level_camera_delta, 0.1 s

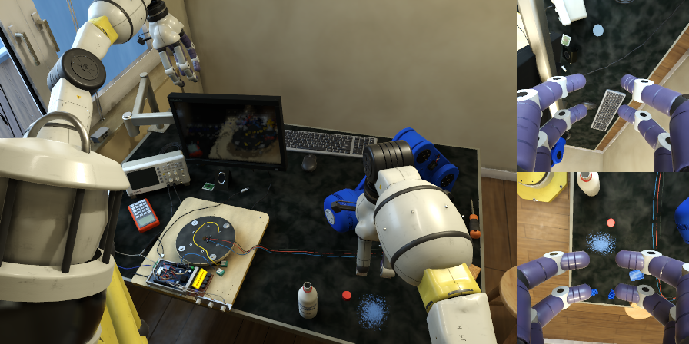R 216 930 659, 0 100 0, 21 0 98, 37, tips 29 -31 211, 29 31 211, -29 32 211, -29 -32 210. L -348 762 1437, 24 97 0, -1 0 100, 57, tips 29 41 234, 29 -41 235, -29 -41 234, -29 41 234. Camera 1202, -7 67 74, 100 10 0

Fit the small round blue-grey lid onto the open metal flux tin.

done
